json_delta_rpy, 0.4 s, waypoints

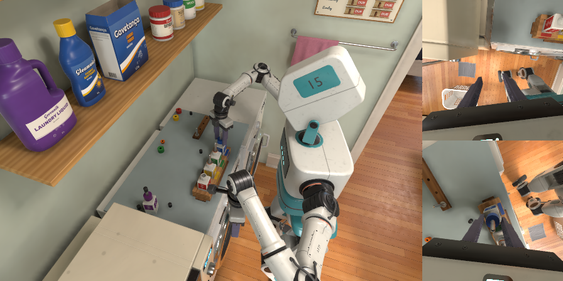R 416 -240 144, 0 0 -100, -69 72 0, 50. L 326 278 239, 0 0 -100, 0 -100 0, 60. Base. Camera 354 735 1121, 8 -70 -71, -99 -10 -1

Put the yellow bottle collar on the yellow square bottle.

{"right": {"position": {"x": 0.0, "y": 0.0, "z": 14.0}, "rotation": {"roll": 0.0, "pitch": 0.1, "yaw": 0.0}}, "left": {"position": {"x": -0.7, "y": 1.1, "z": 0.0}}}
